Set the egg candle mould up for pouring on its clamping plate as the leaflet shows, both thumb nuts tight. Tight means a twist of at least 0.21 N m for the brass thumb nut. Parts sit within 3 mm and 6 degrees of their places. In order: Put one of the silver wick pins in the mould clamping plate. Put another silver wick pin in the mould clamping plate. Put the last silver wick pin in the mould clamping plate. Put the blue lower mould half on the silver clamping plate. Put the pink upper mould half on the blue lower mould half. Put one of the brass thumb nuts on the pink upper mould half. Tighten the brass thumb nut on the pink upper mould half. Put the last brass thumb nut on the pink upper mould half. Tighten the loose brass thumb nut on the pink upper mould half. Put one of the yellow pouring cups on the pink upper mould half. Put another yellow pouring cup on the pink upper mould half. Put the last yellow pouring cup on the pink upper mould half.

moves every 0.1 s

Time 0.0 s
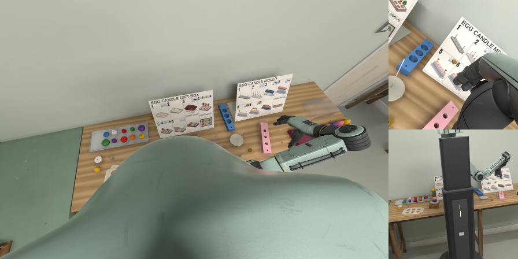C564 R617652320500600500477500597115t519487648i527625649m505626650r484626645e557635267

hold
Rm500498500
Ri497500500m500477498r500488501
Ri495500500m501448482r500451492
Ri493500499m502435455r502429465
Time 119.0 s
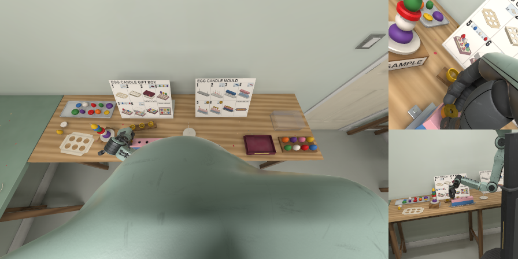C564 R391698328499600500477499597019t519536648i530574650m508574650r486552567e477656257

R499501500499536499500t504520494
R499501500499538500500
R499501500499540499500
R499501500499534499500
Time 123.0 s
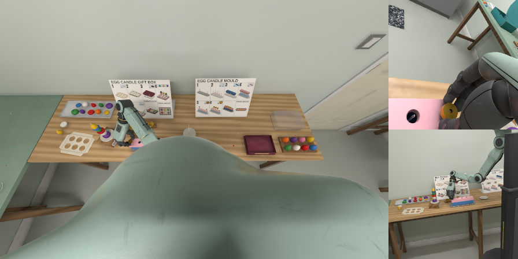C564 R391698328500600500445500416023t520533649i531575651m508574650r487548579e459641291

R501500500500511500500t500505499i500497499m500498499
R501500500500522499500t501513497i499495498m499496497r500501498
R501500501500534499500t501520495i499491497m499493496r500500496
R501500500500542500500t502520494i498491497m499491496
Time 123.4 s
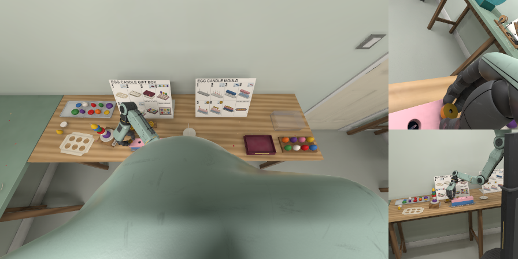C564 R391698328501600500421500438019t519535648i531574650m508574650r487549578e465647284

R500499499501542501500i498490497r500500497
R500499499501540501500r500500497
R499499500501538501500t504518495m500491496r500500497
R499499500500536500500r500501497
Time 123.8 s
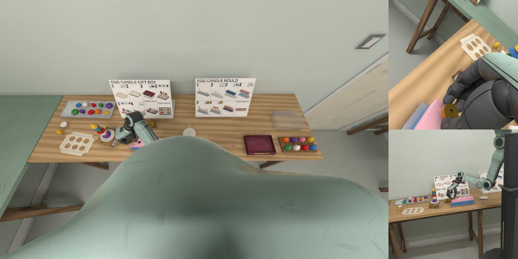C564 R391698328500600500400500496018t518536648i531573650m508573649r487548573e476654270

R499499500500533500500r500501497
R500500500501532500500
R500499500501531500500r500501497
R499499500501530500500
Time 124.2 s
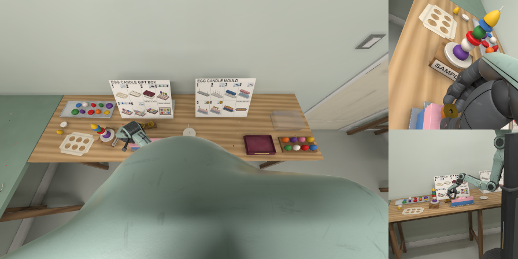C564 R391698328500600499410501544018t519536648i531573650m508573649r487550570e481657261

R499499500501529500500
R499499500501529500500t504519494r500501498
R499500500501529500500
R499499500501529500500
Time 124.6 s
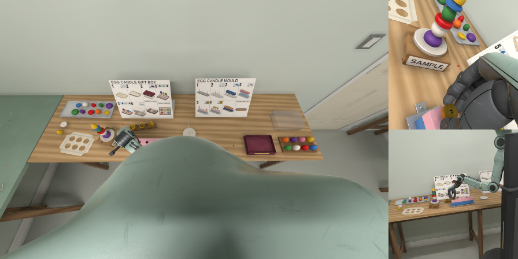C564 R391698328500600500439500579018t519536648i531573650m508573649r487551568e482657257

R499499500500529500500
R499500500500531499500
R499500500500533499500
R499499500500534499500
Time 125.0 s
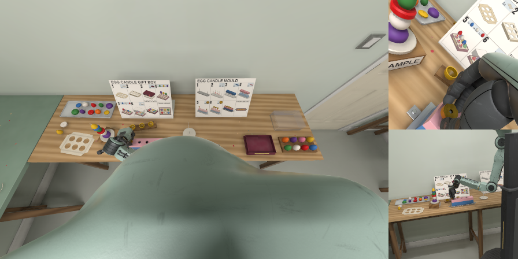C564 R391698328499600500482500598018t519536648i531573650m508573649r487551567e476656258

R498500500500537499500
R498500500500539499500
R499499500500538499500
R499499501499531499500
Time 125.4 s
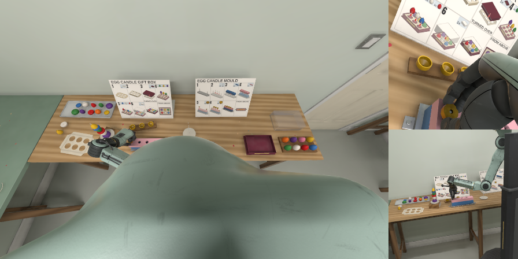C564 R391698328499600501538500592018t518536648i531573650m508573649r487551567e462652262

R499499501499521499500
R499499501499510499500t506519495m500492497r500501500
hold
hold
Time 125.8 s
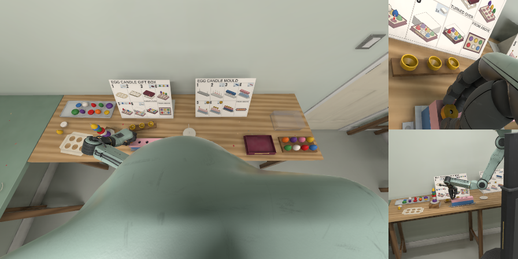C564 R391698328500600500556500583018t518536648i531572650m508573649r487552567e456649265

R500500500500500500500
hold
hold
hold
R500500500500500500500
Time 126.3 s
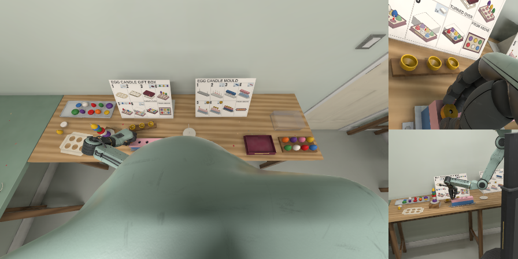C564 R392698328499600501556500583018t519536648i531573650m508573649r487552567e456649264

hold
hold
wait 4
Rt506520494
hold
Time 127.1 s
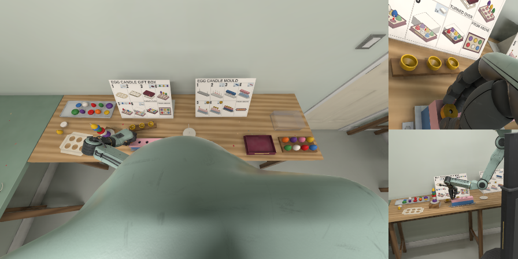C564 R392698328499600501556500583018t519536648i531573650m508573649r487552567e457649264

Rt503510498i499495499m500496499
R499500501499499500500t499500500i500499500m500500501
R498500501499494499500t499499500i500501500m500501500
R498500501500488499500
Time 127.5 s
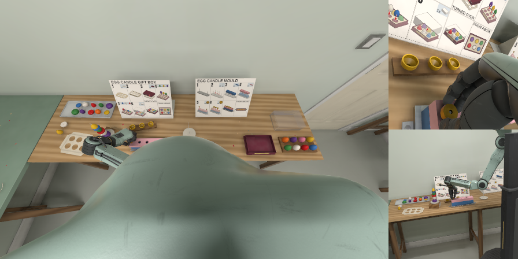C564 R391698328500600500553500585021t519534649i531574650m508574650r487552567e457649264

R499500500500479500500t501500499i500501499m500501499
R500500500500468500500t501500500i500501500
R501500500500461500500t500496500i500505500m500505500r500500501
R501500500500462501500t500493500i500508500m500509500r500498505
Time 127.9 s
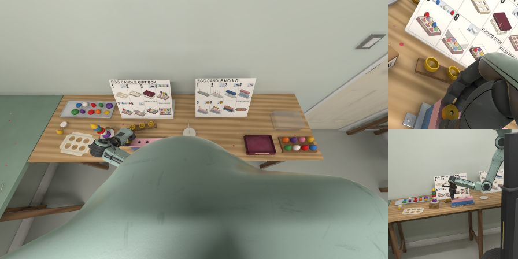C564 R391698328501600500511500599024t520532649i531576650m508576649r487552567e468654260

R501500500500464501500t500494500m500509500r500499506
R500500500500465501500t500498500i500505500m500504500r500499506
R500501500500467501500t500501500r500499506
R501501500500470501500t500502500r500498505
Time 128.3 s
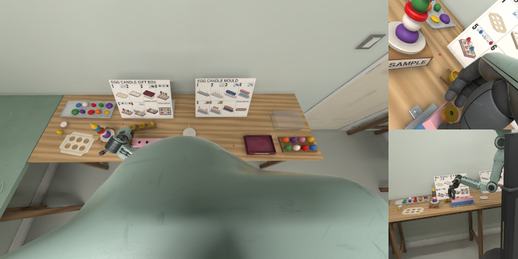C564 R391698328501600500458500591037t519528649i531583650m508584649r487550575e479657257

R501500500500471501500r500498505
R501500500500471501500
R500500500500471501500
R500500500500471500500
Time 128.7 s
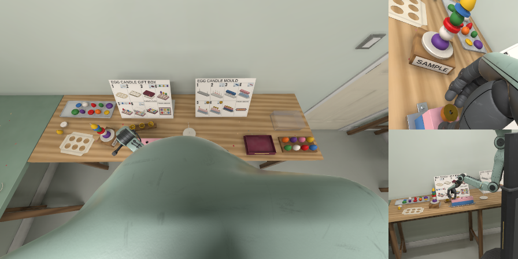C564 R391698328500600500423500564035t519529649i531583650m508583650r487548579e482657258

R500500500500471500500
R500500500499470500500
R501501500499468500500
R501500501499468500500
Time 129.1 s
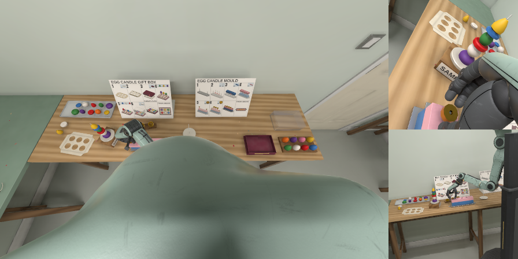C564 R391698328500600501402500522035t519529649i531583650m508583650r487548580e479656264

R500500500499467500500
R500500500499464500500
R500500500499462499500
R500500500499460499500t500504500i500496500m500497500
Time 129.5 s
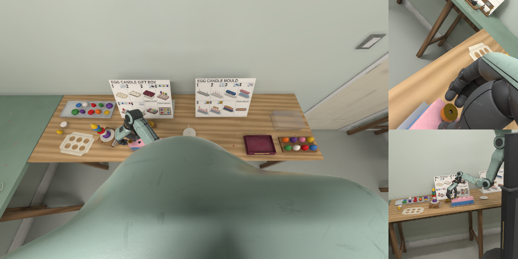C564 R391698328500600501405500468035t519529649i531583650m508583650r487548580e472652276

R500500501499457499500t500505500i500495500m500496500
R500500500499459499500i500495500m500496500
R500499500499469499500t500504500i500495500m500496500
R501499499499480499500t500504500i500495500m500496500
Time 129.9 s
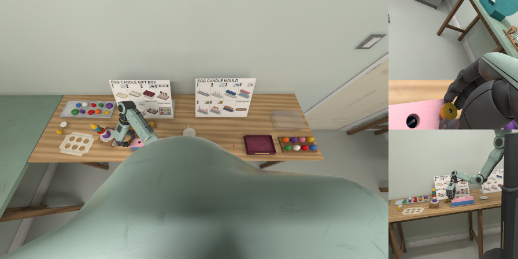C564 R391698328499600500438500421025t520534649i531578650m508579650r487548580e461643289

R501499499500491499500t500504500i500495500m500496500
R501500500500500499500t500499500i500501500m500496500
R500500500500509500500i500501500m500496501
R500500500500519500500t500503499i500497499m500499500
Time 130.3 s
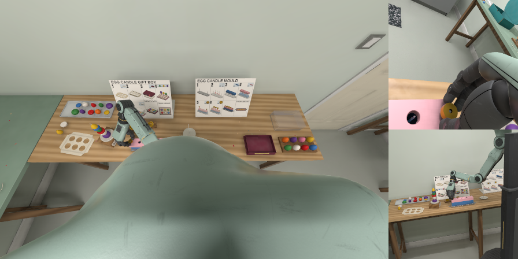C564 R391698328500600500440500420023t519534649i531576650m508575650r487548580e460642290

R501500500500532500500t501511497i499493498m500497498r500500498
R501500500500541500500t501518496i499490498m500495497r500500496
R501500499500542500500t503520495i498489497m499493497
R500500499500540501500i498489497r500500496
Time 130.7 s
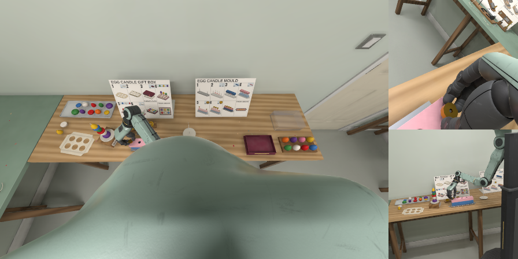C564 R391698328501600500407501464018t518537648i532575650m508573649r487548576e471651278

R499500499501539501500i498488497m499492497r500500497
R499500500501536500500i498488496m500493497r500500497
R499500500501533500500t504519494r500501497
R499500500501532501500
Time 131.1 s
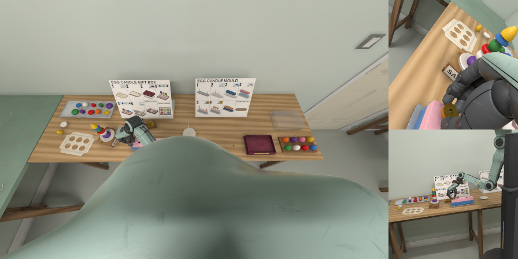C564 R391698328501600500402501519017t518537649i532574650m508572649r487549572e479656265

R499500500501531501500r500501497
R499500500501530500500
R499500500501530500500t505520494m500494498r500501497
R499500500500529500500
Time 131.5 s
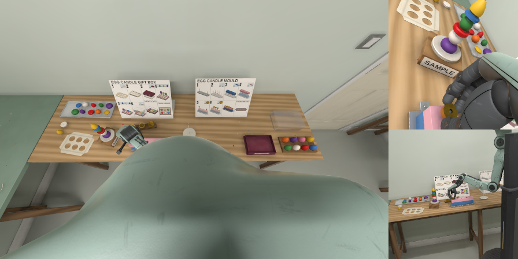C564 R391698328500600500421500562017t518537648i532574650m508572649r487550569e482657258

R499500500500529500500
R498500500501530499500r500502499
R498500500501530499500
R498500500500531500500
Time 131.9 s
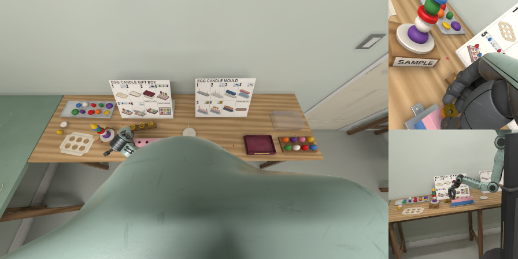C564 R391698328500600500456500590017t518537649i532574650m508572649r487552568e480657257

R498500500500532500500
R498500500500533499500
R498500501500536499500
R498500501500539499500t506520494
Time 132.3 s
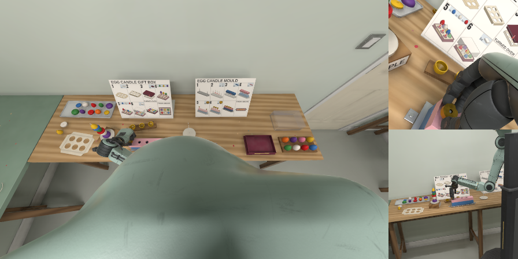C564 R391698328499600500507500600017t518537649i532573650m508572649r487552567e470655259

R498500501500539499500
R498500501500532499500
R498500501500523499500
R498500501499513499500
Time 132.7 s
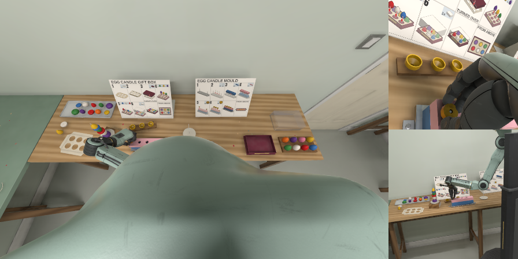C564 R391698328499600501552500585017t518537649i532573650m508572649r487552567e458650264

hold
hold
R500500500500500500500
hold
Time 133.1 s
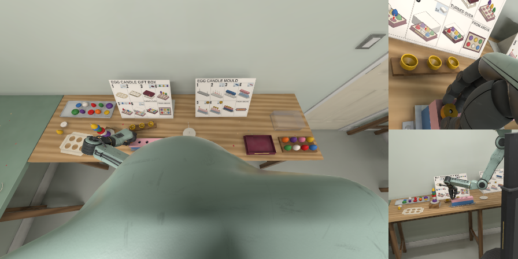C564 R391698328499600500556500583017t519537649i532574650m508572649r487552567e456649265

hold
hold
R500500500500500500500t506520494m500495498
hold
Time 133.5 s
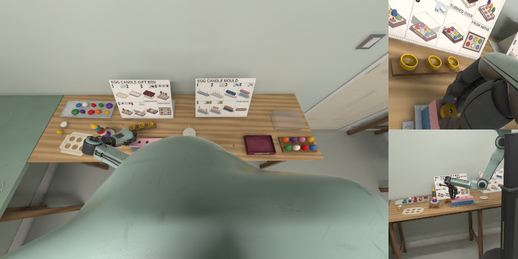C564 R392698328499600500556500583017t520537649i532574650m508572649r487552567e457649264

hold
hold
hold
R499500501500499499500t502510497i498494498m500498499
R498500502500497499500t499500500i500499500m500499500
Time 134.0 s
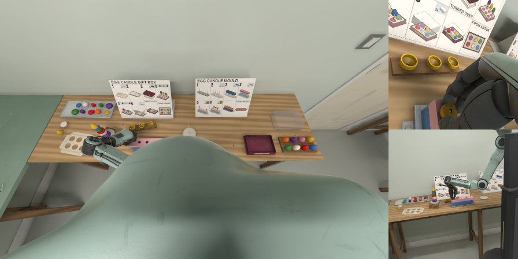C564 R392698328500600500556500583017t520537649i532574650m508572649r487552567e456649264

R498500502500491499500t500499500i500501500m500501500
R499500502500484500500
R499500501500473501500t501500500i500501500m500502500
R499501500500463500500t501500500i500502500
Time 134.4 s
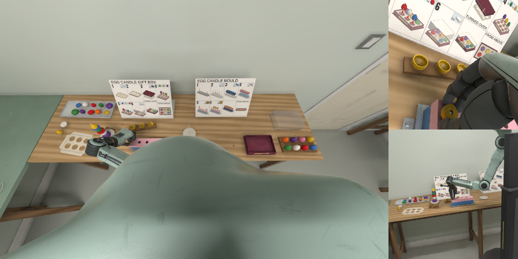C564 R391698328500600500533500594021t519534649i532575650m508574649r487552567e463652262

R500500500500461500500t501496500i500505500m500506500r500500501
R500500500500464501500t501493500i500508500m500510500r500498505
R500500500500465501500t500493499i499506500m501510500r500499506
R501501500500466501500t500497500m500505501r500499506
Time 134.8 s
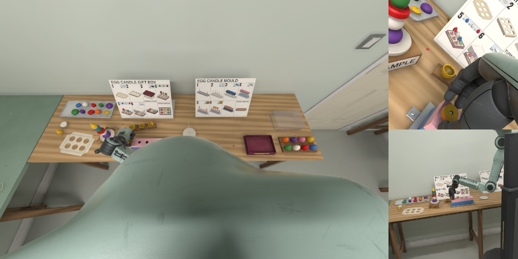C564 R391698328501600500476501597035t520528649i532582650m508583649r487551572e476656258

R501501500500469501500t499500500r500499506
R501500500500471501500t499502500m500499500r500498505
R501500500500471501500r500498505
R501501500500471500500t500501500
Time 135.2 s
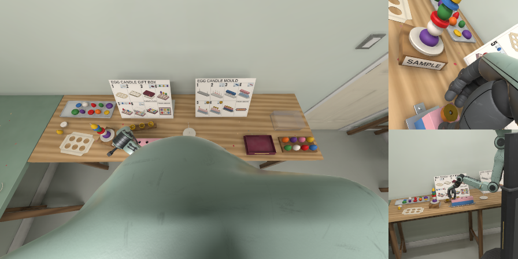C564 R391698328500600500434500576035t519529649i531583650m508584650r487549578e482657257

R500501500500471500500
R500500500500471501500
R500500501499470500500
R501500500499469500500
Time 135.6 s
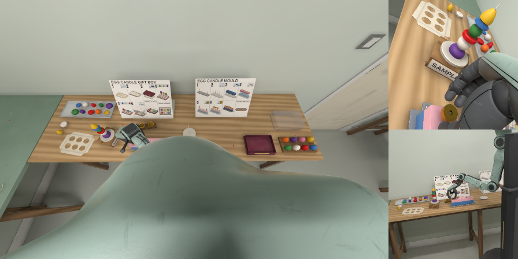C564 R391698328500600501408500539035t519529649i531583650m508583650r487548580e481657261

R500500500499469500500
R500501500499468500500
R500501500499465500500
R501500500500463499500
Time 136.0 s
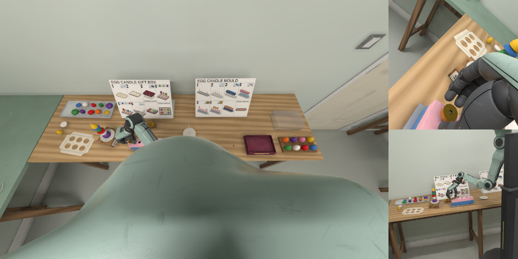C564 R391698328499600501401499489035t519529649i531583650m508583650r487548580e476654271

R501500500500461499500t500502500i500497500m500498500
R500500500499458499500t500505500i500495500m500495500
R500500500499457499500t500505500i500495500
R500500500499464499500t500505500i500494500m500495500
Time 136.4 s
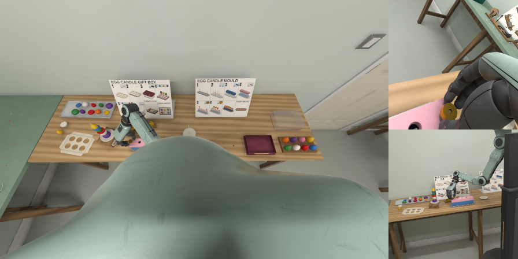C564 R391698328499600501426500433027t519533649i531578650m508579650r487548580e465646285

R501499500499474499500t500505500i500494500m500495500
R501499499499485499500t500499500i500494500m500495500
Rt500499500i500499500m500495500
R500500500500505499500m500495500
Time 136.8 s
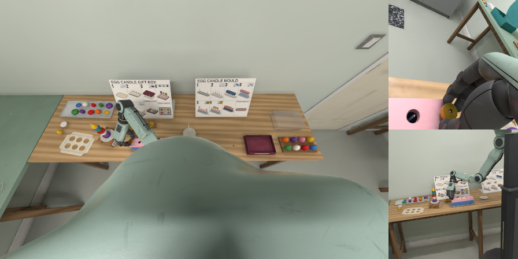C564 R391698328499600500445499416022t519533649i531575651m508574650r487548580e459641291

R501500500500514499500t500502499i499497499m500499500
R501500500500526499500t501510498i499493498m500497498r500500499
R501500500500537500500t501517495i499490497m499494496r500500496
R501500500500542501500t502521494i498489496m499491495
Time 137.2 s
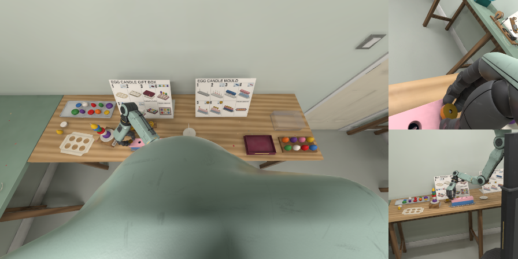C564 R391698328500600500418500442019t519535649i531573650m508574650r487548579e467647283

R501500500500542501500m499491496r500500496
R500500500500540500500t504518495i498489497r500500497
R499499500501538500500r500500497
R499499500501535500500t505518495r500500497
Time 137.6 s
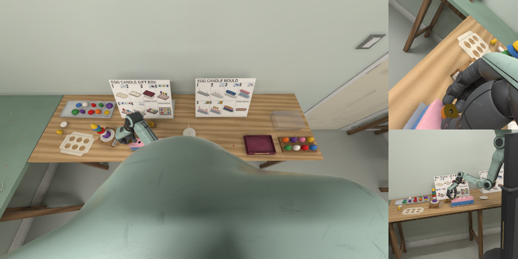C564 R391698328501600499400501500017t518536648i532572650m507572649r487549574e477654269

R500500500501533501500r500501497
R500500500501531501500
R499500500501530500500r500501497
R499500500501530500500
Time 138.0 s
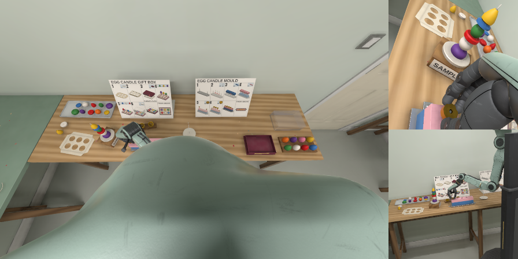C564 R391698328500600500412500547017t518536648i532572650m507571649r487550571e481657260

R499500500501530500500
R499500500500529500500t505519495m500494498r500501498
R499500500500529500500
R499500500500529499500
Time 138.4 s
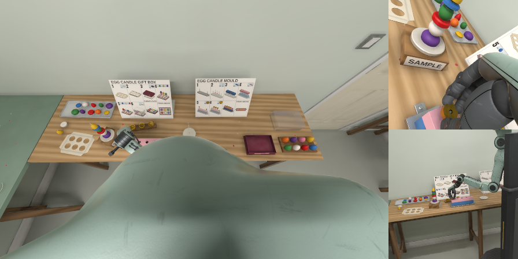C564 R391698328499600500442500581017t518536648i532572650m507571649r487550568e482657257

R499500500500530499500
R499500500500532499500
R499500500500533499500
R499500500500534499500
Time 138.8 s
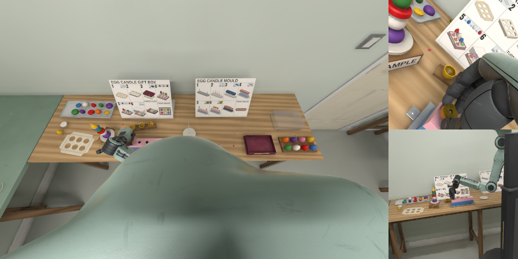C564 R391698328499600500486500599017t518536648i532572650m507572649r487551568e475656258

R498500500500537499500
R498500500500540499500t506519494r500501500
R498500501500536499500
R499500501499528499500
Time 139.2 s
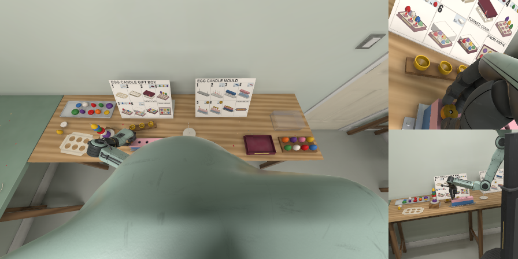C564 R391698328499600501542500591017t518536648i532571650m507572649r487551568e461651263

R499500501499518499500
hold
hold
R500500500500500500500
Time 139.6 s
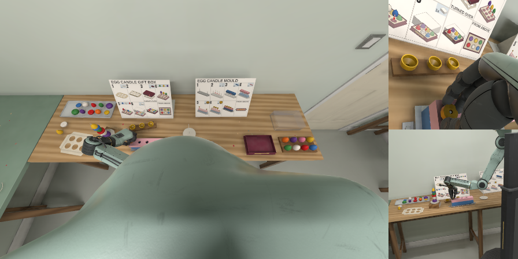C564 R391698328500600501556500583017t518536648i532572650m507572649r487552568e456649265

Rt507519494i497490496
hold
hold
R500500500500500500500
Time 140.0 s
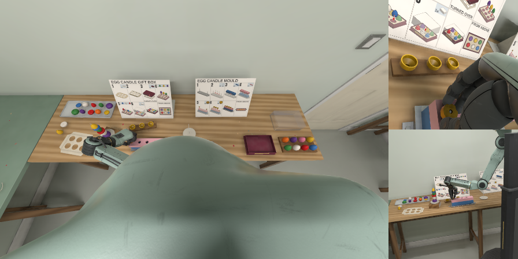C564 R392698328499600501556499583017t519536648i531572650m507571649r487552568e457649264

hold
hold
hold
hold
R500500500
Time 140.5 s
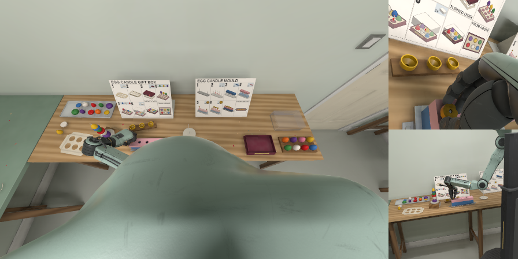C564 R392698328499600501556499583017t520536648i531573650m507571649r487552568e457649264

hold
hold
hold
R499500501499499500500t503511498i498492498m500496499
R498500502499497499500t500502500i500499500m500499500
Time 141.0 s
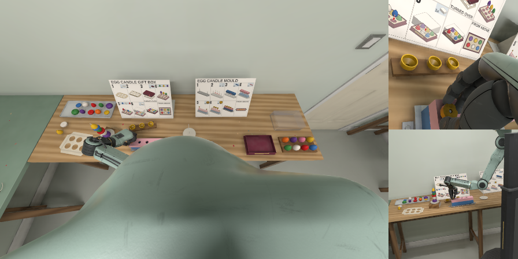C564 R392698328499600501555500583017t520536648i531573650m507571649r487552568e457649264

R498500502499492499500t500499500i500501500m500501500
R498500501500484500500
R499500501500473501500t501500500i500501500m500501500
R500500500500464500500t501500500i500502500m500501500
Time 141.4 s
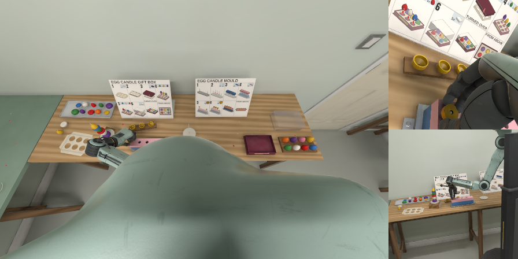C564 R391698328500600500533500594021t519534649i531574650m507573649r487552568e463652262

R500500500500461500500t501496500i500505500m500504500
R500501500500463501500t500493500i500509500m501511500r500498505
R500501500500465501500t500493500m501512500r500497507
R501500500500467501500t499497500m501507500r500497508
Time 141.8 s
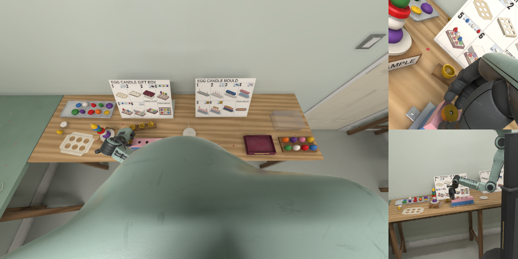C564 R391698328501600500476500597035t520528649i531582650m508582649r487550572e476656258

R501500500500469501500t500501500m500501501r500499507
R501501499500470501500r500500505
R501501500500471500500
R501501500500471500500m500499500
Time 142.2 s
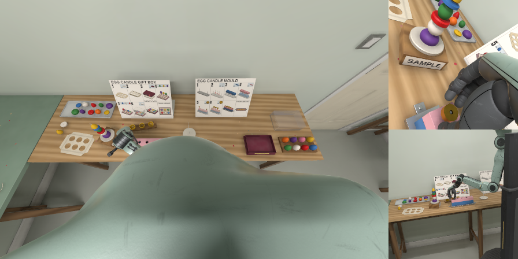C564 R391698328501600500434500576036t520529649i531583650m508584650r487549579e482657257

R500500500499471501500r500500501
R500500500499471501500
R500500500500471500500
R501501500500469500500
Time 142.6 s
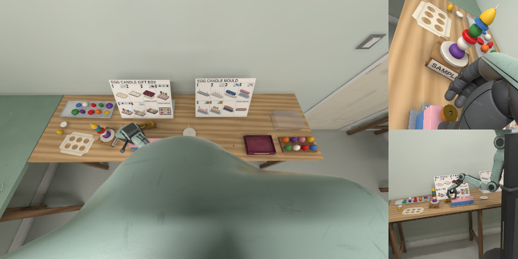C564 R391698328500600501408500539035t520529649i531583650m508583650r487549580e481657261

R501501500499468500500
R500500500499468500500
R500500501499466499500
R501500501499463499500
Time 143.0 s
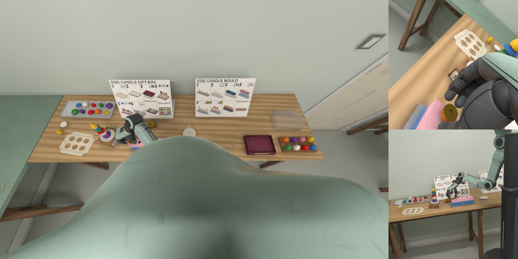C564 R391698328500600501401500490035t520529649i531583650m508583650r487549580e475654271

R500500500499461499500t500502500i500496500m500497500
R500500500499458499500t500505500i500493500m500494500
R500500500499456499500
R500500500499464499500t499505500i500493500m500494500
